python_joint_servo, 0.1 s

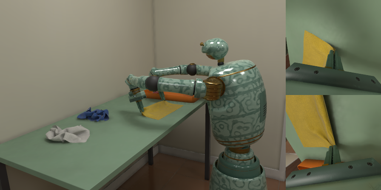R joints 109 14 -100 51 154 -126 -9, 602 -143 35, -32 -1 -95, 95 1 -32, 1. L joints 112 20 -105 57 155 -121 -12, 596 177 36, -32 -1 -95, 95 1 -32, 2. Torso joints 205. Base. Camera -294 1541 548, 52 -82 -24, -85 -53 -5
right.servo_j([1.899, 0.243, -1.743, 0.889, 2.691, -2.201, -0.163])
right.gripper.move(0.001)
left.servo_j([1.949, 0.352, -1.829, 1.002, 2.709, -2.117, -0.204])
left.gripper.move(0.002)
torso.move(0.205)
base.move(0.000, 0.000, 0.000)

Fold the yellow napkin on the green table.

right.servo_j([1.871, 0.173, -1.745, 0.733, 2.706, -2.253, -0.210])
right.gripper.move(0.000)
left.servo_j([1.917, 0.292, -1.830, 0.865, 2.730, -2.166, -0.246])
left.gripper.move(0.001)
